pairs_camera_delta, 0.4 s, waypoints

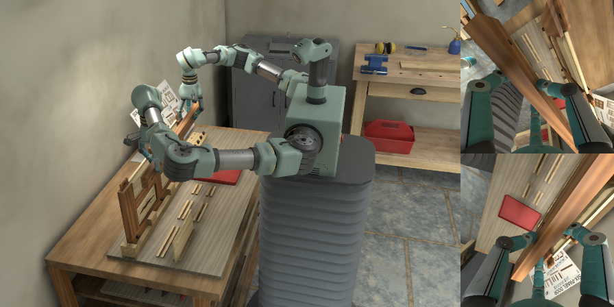R -152 -149 1783, 1 84 54, -97 -13 22, 52, tips 0 -9 146, 38 26 147, -39 27 147. L -257 27 1511, 1 85 53, -96 -13 23, 52, tips 0 7 145, 38 -29 147, -39 -28 147. Base. Camera 2012, -3 -85 -53

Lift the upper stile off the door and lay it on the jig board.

R: position x=+116 y=+114 z=+16 rotation rx=-0.3 ry=+0.4 rz=-0.5 grip=-15 thumb thumb_x=+0 thumb_y=+10 thumb_z=-5 index index_x=-1 index_y=-6 index_z=-1 middle middle_x=+0 middle_y=-6 middle_z=+0 | L: position x=+117 y=+114 z=+16 rotation rx=-0.1 ry=+0.3 rz=-0.5 grip=-14 thumb thumb_x=+0 thumb_y=-12 thumb_z=-6 index index_x=+0 index_y=+7 index_z=+0 middle middle_x=+1 middle_y=+7 middle_z=+0 | base forward=+0 left=+0 turn_left=+0.0
